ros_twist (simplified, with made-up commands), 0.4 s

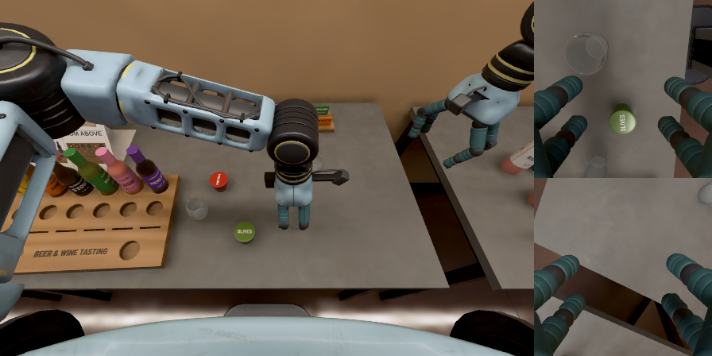R 423 -332 1124, -5 10 -99, 87 49 1, 66, tips 18 -41 131, 19 41 131, -19 41 131, -19 -41 131. L 336 -56 1020, -1 -9 -100, -100 4 1, 62, tips 18 39 131, 19 -39 131, -19 -39 131, -19 38 131. Base. Head 0 57. Camera 123 -2 1469, 54 0 -84, 0 -100 0

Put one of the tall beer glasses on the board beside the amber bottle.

right_twist: {linear: {x: 0.000, y: 0.000, z: 0.000}, angular: {x: 0.00, y: 0.00, z: 0.00}}
right_gripper: {position: 0.066}
right_thumb: {thumb_x: 0.000, thumb_y: 0.000, thumb_z: 0.000}
right_index: {index_x: 0.000, index_y: 0.000, index_z: 0.000}
right_middle: {middle_x: 0.000, middle_y: 0.000, middle_z: 0.000}
right_ring: {ring_x: 0.000, ring_y: 0.000, ring_z: 0.000}
left_twist: {linear: {x: 0.079, y: -0.050, z: -0.113}, angular: {x: -0.12, y: -0.01, z: 0.54}}
left_gripper: {position: 0.062}
left_thumb: {thumb_x: 0.000, thumb_y: 0.000, thumb_z: 0.000}
left_index: {index_x: 0.000, index_y: 0.000, index_z: 0.000}
left_middle: {middle_x: 0.000, middle_y: 0.000, middle_z: 0.000}
left_ring: {ring_x: 0.000, ring_y: 0.000, ring_z: 0.000}
cmd_vel: {linear: {x: 0.000, y: 0.000}, angular: {z: 0.000}}
head: {pan: 0.00, tilt: 0.00}
